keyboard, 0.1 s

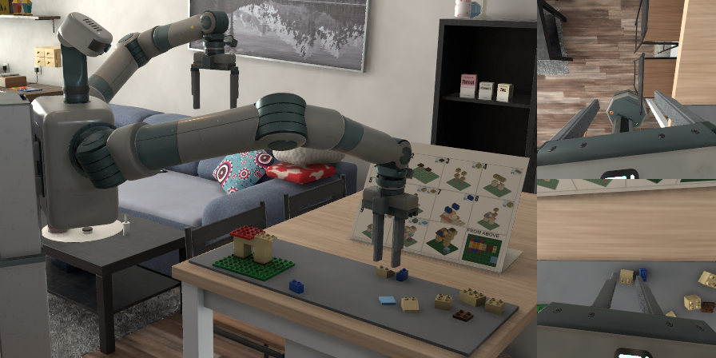R 288 606 1552, 0 100 0, 69 0 -72, 42. L -164 343 2156, 0 100 0, 86 0 -51, 128. Base. Camera 1546, 0 26 97, 100 -1 0

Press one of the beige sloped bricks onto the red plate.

R> a1 f7
